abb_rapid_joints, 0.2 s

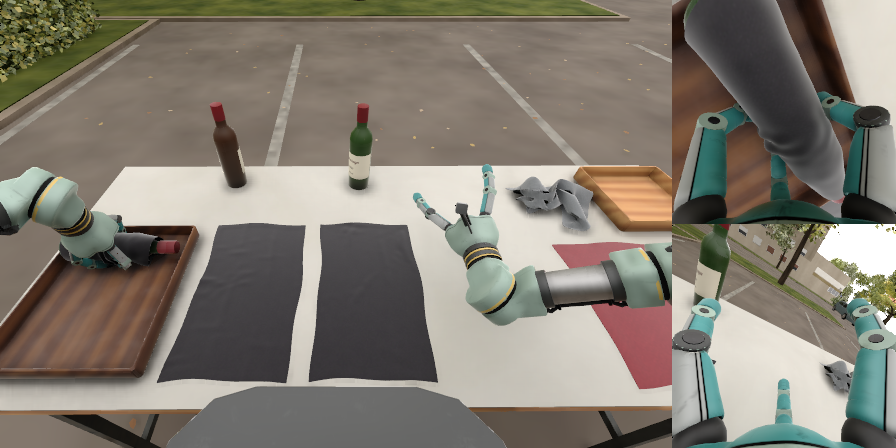R joints 81 47 -124 114 -6 -94 -117, 620 -255 959, 100 1 1, 1 -100 0, 142, tips 0 -82 147, 71 41 146, -71 41 147. L joints 86 63 -104 84 -124 69 10, 558 495 845, 29 12 -95, 96 1 29, 53, tips 0 46 147, 21 -23 145, -17 -21 144. Torso joints 359. Base. Head 0 45. Camera 108 1 1396, 70 0 -71, 0 -100 0
T_ROB_R: MoveAbsJ [81.0,47.3,-124.5,113.6,-6.1,-93.8,-117.0], vmax, fine, tool0;
T_ROB_R: g_MoveTo 142.1;
T_ROB_R: Set_thumb [0.0,-82.1,146.6];
T_ROB_R: Set_index [71.0,41.0,146.4];
T_ROB_R: Set_middle [-71.3,40.7,146.7];
T_ROB_L: MoveAbsJ [85.5,63.4,-104.4,83.9,-124.0,69.0,9.5], vmax, fine, tool0;
T_ROB_L: g_MoveTo 53.3;
T_ROB_L: Set_thumb [0.0,45.6,146.7];
T_ROB_L: Set_index [21.3,-22.7,144.8];
T_ROB_L: Set_middle [-17.1,-21.1,143.6];
Set_torso [358.9];
Set_base [0.0,0.0,0.0];
Set_head [0.1,44.9];

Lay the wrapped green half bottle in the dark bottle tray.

T_ROB_R: Set_thumb [0.0,-82.5,146.7];
T_ROB_R: Set_index [71.1,40.9,146.3];
T_ROB_R: Set_middle [-71.4,40.6,146.6];
T_ROB_L: MoveAbsJ [85.5,63.5,-104.4,84.3,-124.2,69.0,9.8], vmax, fine, tool0;
T_ROB_L: g_MoveTo 66.7;
T_ROB_L: Set_thumb [0.0,40.1,146.5];
T_ROB_L: Set_index [37.7,-20.2,146.4];
T_ROB_L: Set_middle [-36.8,-23.2,146.6];
Set_base [0.0,0.3,0.0];
Set_head [0.2,44.9];
